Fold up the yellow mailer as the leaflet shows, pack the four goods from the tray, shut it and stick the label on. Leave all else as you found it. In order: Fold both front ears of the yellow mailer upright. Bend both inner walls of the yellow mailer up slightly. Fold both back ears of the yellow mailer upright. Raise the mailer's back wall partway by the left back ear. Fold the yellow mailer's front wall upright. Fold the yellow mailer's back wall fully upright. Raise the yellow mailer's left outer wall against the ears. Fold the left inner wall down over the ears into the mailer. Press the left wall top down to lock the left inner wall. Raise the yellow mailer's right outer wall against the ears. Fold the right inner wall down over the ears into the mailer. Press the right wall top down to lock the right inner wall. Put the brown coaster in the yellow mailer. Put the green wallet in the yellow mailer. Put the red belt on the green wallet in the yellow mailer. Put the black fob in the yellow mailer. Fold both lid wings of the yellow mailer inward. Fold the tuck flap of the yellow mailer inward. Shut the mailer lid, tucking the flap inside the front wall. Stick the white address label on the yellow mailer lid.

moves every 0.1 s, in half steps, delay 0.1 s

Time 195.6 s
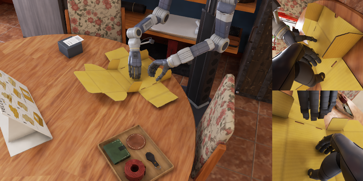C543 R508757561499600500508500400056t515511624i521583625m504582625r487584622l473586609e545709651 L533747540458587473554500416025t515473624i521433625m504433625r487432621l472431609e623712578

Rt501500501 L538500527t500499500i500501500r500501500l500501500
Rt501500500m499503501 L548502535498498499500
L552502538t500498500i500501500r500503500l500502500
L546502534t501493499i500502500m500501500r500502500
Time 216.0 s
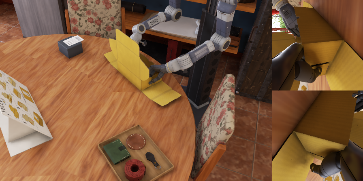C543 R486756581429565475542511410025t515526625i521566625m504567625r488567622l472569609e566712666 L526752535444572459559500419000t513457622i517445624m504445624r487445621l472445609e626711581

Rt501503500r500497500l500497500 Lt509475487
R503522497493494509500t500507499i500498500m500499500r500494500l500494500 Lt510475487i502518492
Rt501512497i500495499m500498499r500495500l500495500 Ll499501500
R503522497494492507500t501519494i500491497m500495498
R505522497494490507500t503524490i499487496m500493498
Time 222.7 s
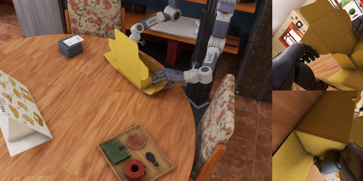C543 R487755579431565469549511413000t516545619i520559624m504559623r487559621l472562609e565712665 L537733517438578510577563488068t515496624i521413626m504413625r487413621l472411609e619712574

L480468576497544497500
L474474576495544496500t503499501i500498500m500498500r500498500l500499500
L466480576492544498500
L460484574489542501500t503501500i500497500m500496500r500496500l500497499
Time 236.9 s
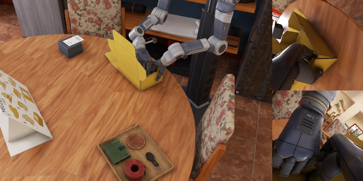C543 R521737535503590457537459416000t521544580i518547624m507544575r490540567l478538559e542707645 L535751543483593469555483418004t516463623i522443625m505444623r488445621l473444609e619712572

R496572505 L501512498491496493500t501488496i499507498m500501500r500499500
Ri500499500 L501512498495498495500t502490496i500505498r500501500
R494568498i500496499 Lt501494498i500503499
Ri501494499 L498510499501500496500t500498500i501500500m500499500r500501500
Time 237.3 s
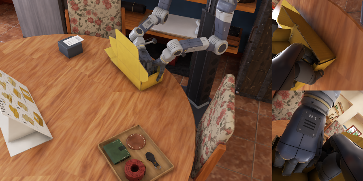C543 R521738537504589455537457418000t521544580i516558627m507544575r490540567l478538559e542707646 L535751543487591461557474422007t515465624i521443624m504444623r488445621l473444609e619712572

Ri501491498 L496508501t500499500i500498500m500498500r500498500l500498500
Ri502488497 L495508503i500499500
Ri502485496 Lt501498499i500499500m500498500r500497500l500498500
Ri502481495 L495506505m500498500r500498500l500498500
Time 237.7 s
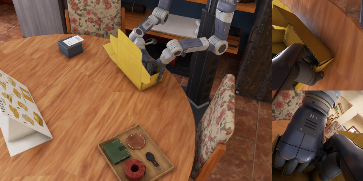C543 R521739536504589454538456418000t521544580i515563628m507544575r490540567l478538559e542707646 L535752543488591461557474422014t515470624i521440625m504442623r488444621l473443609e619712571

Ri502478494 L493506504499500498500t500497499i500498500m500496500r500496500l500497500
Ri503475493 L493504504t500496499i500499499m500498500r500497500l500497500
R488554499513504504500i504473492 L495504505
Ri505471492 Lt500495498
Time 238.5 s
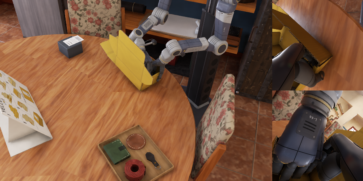C543 R522739535505588454538455419000t521544580i515560627m507544575r490540567l478538559e542707645 L535752544488591461557474422016t515469623i521437624m504439623r488440621l473439609e619712571

Ri506470488 L496504501499502498500t501490498i500504499m500500501
Ri506468487 Lt501490498i500504499
Ri507467486 Lt500494499i500502500l500501500
Lt500500501i500501500
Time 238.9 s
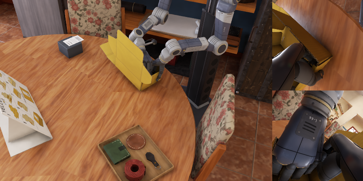C543 R521739536504588454538456419000t521544580i516558627m507544575r490540567l478538559e542707645 L534752544489591460556473422012t515465622i521437624m504438625r488440621l473437609e619712571

R493560504515496504500i507467485 L496504499504500501500t500501500
R489552501513486504500i508467484 L496502499511500505500i500500499l500499500
R491544502514486502500i508468483 L495502496514500508500i500499500m500499500r500499500
R499538504514492502500i507474484 L495500495516500511500t500501500l500498500
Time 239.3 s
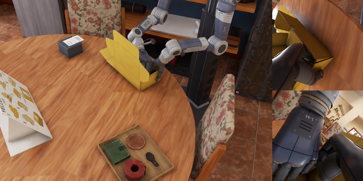C543 R520737535505589454541456420000t521544580i518545624m507544575r490540567l478538559e540706644 L534752545487592463557476421012t515465623i521437625m504438625r488440621l473438609e619712572

R503528503i506478486 L495500495518500511500i500499500m500498500r500499500
R502518507i506478486 L497498497516500511500r500499500l500499500
R501506511i506480487 L498498499516500511500t500501500l500499500
R501494511 L498498501516500511500
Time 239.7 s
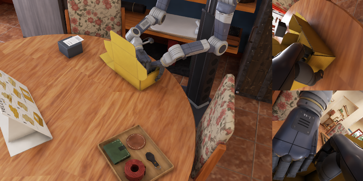C543 R520737534506590458544460420000t521544580i519537620m507544575r490540567l478538559e538705642 L533752544480595475558491419015t515466623i521435625m504436625r488439621l473436609e620712572

R501472511i500499500 L499496504512500508500
R499456516i498512506 Lt500503501m500498501r500495500l500496500
R499464516i497513506 Lt500505501i500499500
R499482510i499508503 Lt500505501i500499501m500498500l499497500
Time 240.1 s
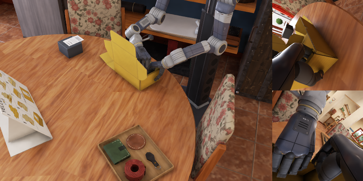C543 R519732537506591460544461419000t521542581i519539621m507544575r490540567l478538559e539705643 L532752545475595483559501419016t515467623i521435624m504436625r488437621l473435609e620712572

Ri499505502
Ri499504501 Lt500502501i500499501
Ri500502501
R502498501
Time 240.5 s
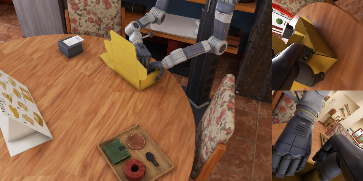C543 R519730538506591460544461419000t521544580i517547624m507544575r490540567l478538559e539705644 L532752545475595483559501419023t515472624i521434625m504434625r488433621l472432609e620712572

Ri500502501
L504500501
hold
L504500501
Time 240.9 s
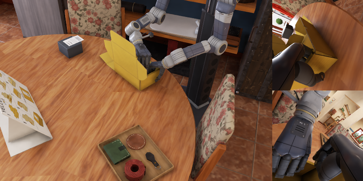C543 R519730538506591460544461419000t521544580i518548625m507544575r490540567l478538559e538705644 L533752545475595483559501419023t515472625i521434626m504434625r488433621l472432609e620712573

hold
L501500502
R499498504
R493492519
R483482539500498500500
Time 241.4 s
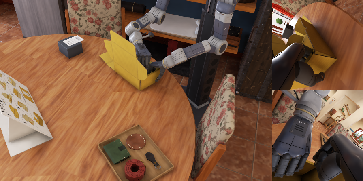C543 R519730538506591460544461419000t521544580i518548624m507544575r490540567l478538559e538705644 L533752545475595483559501419023t515472625i521434626m504434625r488433621l472432609e620712573

R480476561505492504500
R484474572511484505500
R491482552509488505500
hold
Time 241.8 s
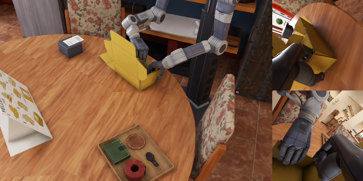C543 R515725549506593463550465421000t521544580i518548624m507544575r490540567l478538559e538706647 L533752545475595483559501419023t515472625i521434626m504434625r488433621l472432609e620712573

R503500503502498501500
hold
hold
Rt500500506i499508502m499500502
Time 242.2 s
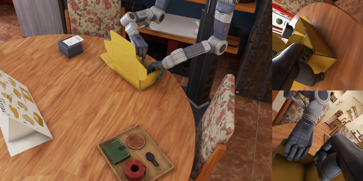C543 R515724552506594465552467421000t521544580i518548624m507544575r490540567l478538559e538706648 L533752545475595483559501419023t515472625i521434626m504434625r488433621l472432609e620712573

Rt498493527i499526505m499503519r500499511l500499504
Rt496470542i498544503m498525542r498510538l500500524
Rt495452536i502549499m498549546r497538553l497522545
Rt496451517i505532497m499557530r497564541l494557540
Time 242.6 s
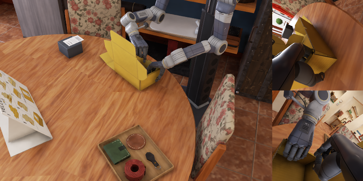C543 R515724552506594465552467421006t519538607i516570629m505547596r490539581l479536567e538706648 L533752545475595483559501419023t515472625i521434626m504434625r488433621l472432609e620712573

Rt498471502i504518496m500534509r499557517l493561520
Rt499486498i503508498m500519500r501527502l497544498
Rm500508499r500511498l500518494
Rl501507496
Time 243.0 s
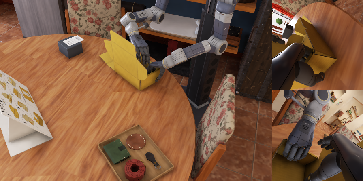C543 R515725552506594465552467421096t515490624i521604625m504601626r487602622l471598606e538706648 L533752545475595483559501419023t515472625i521434626m504434625r488433621l472432609e620712573

R499500502t500501500m500501500l500503498
R493500510t500501500r500501500
R484498520t500502501i500498501m500497500r500498500l500499501 L500498500
R471498537 L496486499501496496500
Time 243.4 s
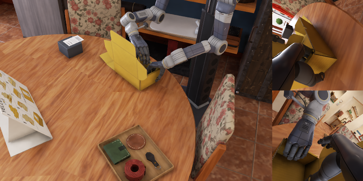C543 R514725552506594465552467421096t515489623i521605625m504606625r487606621l472604602e538706648 L533752545475595483559501419023t515472625i521434626m504434625r488433621l472432609e620712573

R457498554t500504501i500497501r500496500 L492470500505492491500t500501500i500499500m500499501r500499500l500499500
R448498564t500506501i500499500m500501500r500497500l500497502 L487446496513490485500
R446500566t500510502i499497501m500499500r500495500l500496502 L482426491518488480500t500503500i500498500m500497500r500497500l500497500
R445500568t500502500i500496500m500495500 L480428490521488483500e454486437
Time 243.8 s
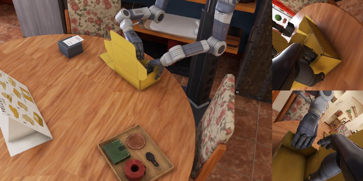C543 R505724563506593465552467421094t515493624i521602626m504603625r487602621l472602603e537706651 L531746544482597486562501422025t515473625i521433626m504433626r488433621l472431609e616712568

R445500568502502499500t500502500i500496500m500495500r500495500l500498501 L480442496520488487500i500498500
R446504566503506497500t500500499m500495500 L482464503515486492500t501503500i500497500m500497500r500497500l500497500
R445508568504510495500t500503499i500497499m500495500r500495500l500497501 L482482513507482496500
R445514568504514495500t500503500i500496500m500495500l500499501 L482492520501478496500t500505500i500495500m500495500r500495500l500495500
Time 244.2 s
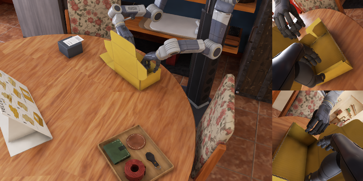C543 R493725577506594465550467420085t515498625i521597626m504599625r487597621l472599605e534706654 L527733544493600499570504429030t515476625i521431626m504431625r488430621l472428609e608709558

R443518567506518493500i500499500m500499500r500496500l500497502 L481494522499478496500t500502500i500498500m500498500r500498500l500498500
R443518567507520491500t500509501i500496501m500497500r500497500l501496502 L480496519502478494500t500505500i500495500m500495500r500495500l500495500
R442520565507522490500t500505500i500496500m500495500r500495500l501493503 L480498519502478494500t500502500i500498500m500498500r500498500l500498500
R439526560505526491500i500497500 L480498517499478496500t500506500i500494500m500494500r500495500l500494500
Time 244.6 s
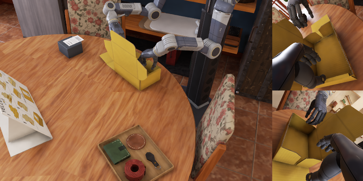C543 R480729592507594468537467413077t515502625i521594626m504595625r487592621l472595607e532705657 L523732548497600499581502441038t515479625i521427626m504426625r488426622l473424609e608709560

R437532555500530494500t500502499i500498499m500495500r500495500l500495501 L480500517499478496500t500502500i500498500m500498500r500498500l500498500
R434540548495534496500t500503500i500497500m500495500 L482516518501482496500t500505500i500495500m500495500r500495500l500495500
R433548539492540500500t500504500i500496500m500495500r500495500l500496500 L484536518501488498500
R436552534489540501500t500504500i500495500m500495500 L487564515500492500500
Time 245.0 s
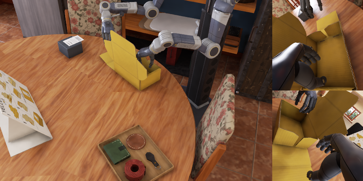C543 R466736604506594466515465407066t515507624i521589625m504588625r487587621l473588609e529704660 L518733551501600499589499455047t515484625i521422626m504422625r488421621l473419609e607709561

R444554530489536501500t500504500i500496500m500495500r500496500l500496500 L490582512
R458552523494526500500t500504500i500496500m500496500 L495586509
R475546516496516501500t500501500i500499500m500499500r500497500l500497500 L501580504
R489536509t500508500i500496500m500498500 L502564501
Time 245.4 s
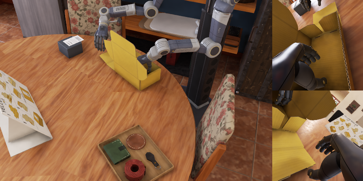C543 R453748610497591459491459409056t515512624i521584626m504582625r487582621l473584609e529704661 L516750554502600499591498458052t515486625i521419626m504419625r488419621l473416609e609710564

R499522504t500501500i500499500m500499500 L502546501500500500500
R502510501t500508499i500495499m500497499 L502528501
Rt500498500i500498500m500499500 L506532500
L507534498i499497500
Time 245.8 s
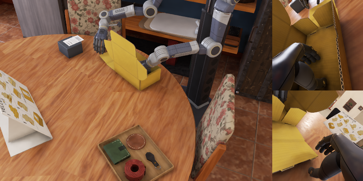C543 R452753612495591458489458410049t515516624i521581625m504580625r488580621l473582609e528703661 L515757555500600500591500458051t515487624i522422625m504420625r488419621l473416609e610710564

Li499496500
L509534498i498495501
Lm499498501
Li498494501
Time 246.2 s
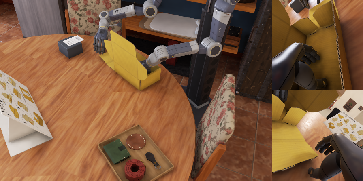C543 R452753612495591458489458410050t515514624i521580626m504580625r488580621l473582609e527703661 L515757555500600500591500458052t515488624i522422625m504420624r488419621l473416609e609710564

Li498493501
hold
R497500495 Li498492501m500497502
Lt501499501
Li498491501
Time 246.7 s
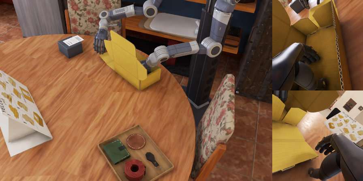C543 R452753612495591458489458410050t515514624i521580626m504580625r488580621l473582609e527703661 L515757555500600500590500457052t514488624i521422625m504420625r488419621l473416609e609710564

Lt501499500m500496501
Lt501499500i498492500
R499502496500504500500l500501500 Li499492500
R502504492496508501500
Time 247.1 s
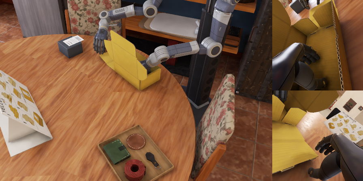C543 R452753611495591458489458410050t515514624i521580626m504580625r488580621l473582609e527703661 L515757555500600500590500457052t515487624i521420625m504420625r488419621l473416609e609710564

R510506488491510502500t500499500i500501500m500501500r500501500l500501500
R513506485489510501500
R516502482489506501500t500498500i500502500m500502500r500502500l500502500
R518498482489498501500t500498500 Lm499496501
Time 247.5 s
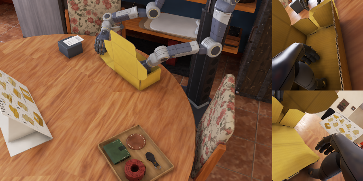C543 R454754609491588453483452414051t515514624i521580626m504581625r487581621l473583609e532705660 L515757555500600500590500457053t515487624i521419625m504420625r488419621l473416609e609710564

R520490481489492501500t500497500i500503500m500503500r500503500l500503500
R523472479491490502500
R527456477491486502500t500496500i500504500m500503500r500503500l500503500e513506506
R534444474490482499500t501497500
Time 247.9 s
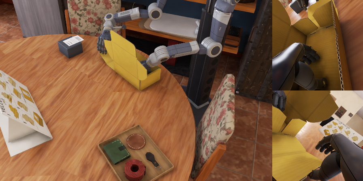C543 R459749605492584446489445417058t513510624i521583626m504583625r487584621l472587609e536707660 L515757555500600500590500457053t515487624i521420625m504419625r488419621l473416609e609710564

R541438474488478499500t502496500i500503500m500503500r500503500l500501500 Lm500496502
R548440472487476501500t502497500l500501500 Li500492501
R552446469490472499500t502498500
R558454465494470498500t502499500 Lt501499501
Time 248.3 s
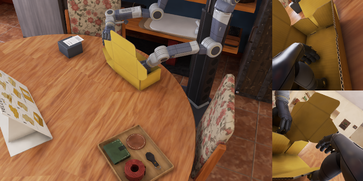C543 R469736599502579438503438421066t514505624i521586626m504586625r487587621l472589609e538708660 L515757555499600500590500457053t515487624i521420626m504420625r488419621l473416609e609710564

R560460459500468500500i500501500m500501500r500501500l500501500
R562468451503466503500t503501500 Li499492500
R560474444503464505500i500502500m500502500r500502500l500501500 Lm499496501
R559480440502464509500 Lt501500500
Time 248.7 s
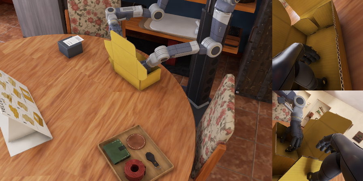C543 R483727590515579441523439424069t514503624i521587626m504587625r487588621l472590609e538708659 L515757554500600500591500458052t515487625i521419626m504419626r488419621l473416609e610710564

R554488441501468513500t503499501i500503500m500503500r500503500l500503499
R551498446502472513500 Li499492499
R543506452503478511500t501496501i500504500m500504500r500504500l500504498
R532514459504488507500 Lm498496501
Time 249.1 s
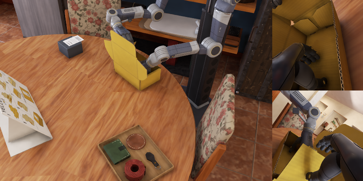C543 R495725579521582447546444431073t517502625i521590626m504590625r487591621l472593608e536706655 L515757554500600500590500457054t515487624i520416625m504419625r488419621l473416609e610710564

R523522469505494505500t500494500i500505500m500505500r500505500l500504498 Lt500499500i500496500m499497501
R519528476505498505500 Lt500494500i501503501m499500501
R511528482t499496499i500504500m500505500r500504500l500506497 Lt500490499i501506500m500502500
R502522492501502498500m500503500r500503500 Lt500487499i501508500m500503500
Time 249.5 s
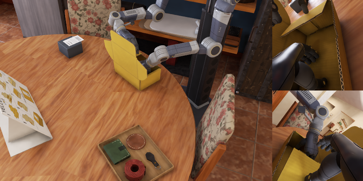C543 R500728573519585451552449431085t516495625i521595626m504595625r487596621l473593608e536706654 L515757554500600499591500458056t515487624i520414625m504420625r488419621l473416609e609710564

R489510503496504493500t499497500i500504500m500504500r500504500l499506497 Lt500487499
R476496518490506485500
R460488537483508479500t498494499i500504500m500504500r500504500l499506497 Lt500488499i500507500
R448486550478512475500l499506497 Lt500489499m500501500
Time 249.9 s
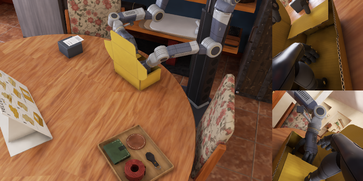C543 R498728575523582447546443432091t516493625i521600626m504600625r487600621l473596607e536707654 L515757554500600500591500458055t516487624i521414625m504421625r488419621l473416609e609710564

R442494558476514476500t499493497i500503499m500504500r500504500l499506497 Lt500490499
R442506558477514477500t500495498l499506497 Lt500491499i500506500
R450514550481512480500t501495498i500503499m500503500r500503500l499505497
R464514538485508487500 Lt499492500
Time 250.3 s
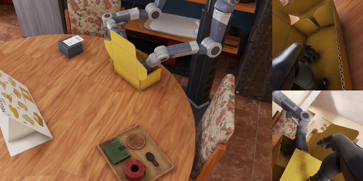C543 R487727587530567432529426439096t514487622i521600626m504604625r487604622l472600604e533705656 L514757554500600500591500458055t516488624i521414625m505421624r488419621l473416609e609710564

R479512521491506493500t501499500 Li500505501
R490506507497504497500t501502501
R498502501t500504502
hold
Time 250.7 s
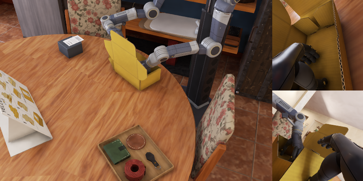C543 R483728591530562427524421443096t515485622i521605625m504605625r487606622l472600604e529704656 L514757554500600500591500458055t516488624i521414625m505421625r488419621l473416609e609710564

Rt500504501
R499502498t500503501
Rl500504498
R499512504498500499500
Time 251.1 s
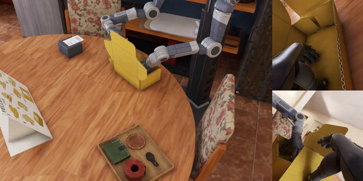C543 R483728591530562427524421443096t515489623i521605625m504605625r487606622l472600604e530704657 L514757554500600500591500458055t516488624i521414625m504421625r488419621l473416609e609710564

R501524511496500499500m500501500r500501500
R509530513492498498500t500499500i500501500
R520528510487496501500
R535510495482492505500t500499500
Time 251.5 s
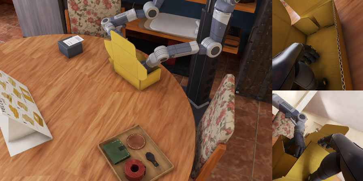C543 R485733593532558425524419447096t515489623i521605624m504606625r487607622l472604602e529704657 L514757554500600500591500458055t516488624i521414625m504422625r488419621l473416609e609710564

R546488478478486510500t501501501i500499501m500498500r500498500l500499501
R548482470479486515500t501502501
R544484469481486515500t501501500i500496501m500497500r500497500l500498501
R532494476487490511500t500505502i500499500m501500500r500495500l500497502
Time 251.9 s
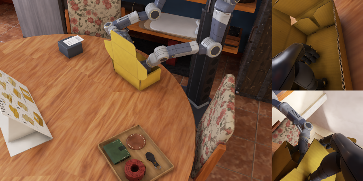C543 R494731589534549420535414462096t515488623i521603625m504604625r487605622l472603603e532705656 L514757554500600500591500458055t516488624i521414625m504422625r488419621l473416609e609710564

R517500484491492508500t500510503i500499500m500499500
R509504492496496505500
R501504496501498504500t500509502i500502499m500498500r500498500l500498501
R501506498503498503500i500503499m500498500
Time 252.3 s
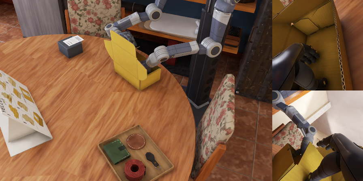C543 R498730587535547419542415469093t514491624i521597627m504603625r487600622l472600605e533705654 L514757554500600500591500458055t516488624i521414625m504422625r488419621l473416609e609710564

R499506498503498503500t501507502i500503499
R499504498503498503500t501507501i500503499m500498500r500498500l500499501
R499504498503498503500t501507501
R501506496503498505500i500503499
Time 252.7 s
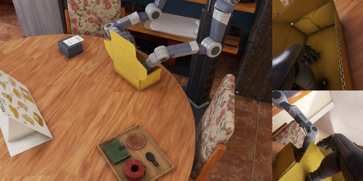C543 R498731587534550421545417467088t515495625i521595627m504601625r487598621l472598605e533705655 L514757554500600500591500458055t516488624i521414625m504422625r488419621l473416609e609710564

R501506496507500506500i500503499r500499500
R502508494514502510500t500505501i500503499m500499500r500499500l500501500
R502510492520502516500
R505510489527502522500t501504501i500503499r500499500
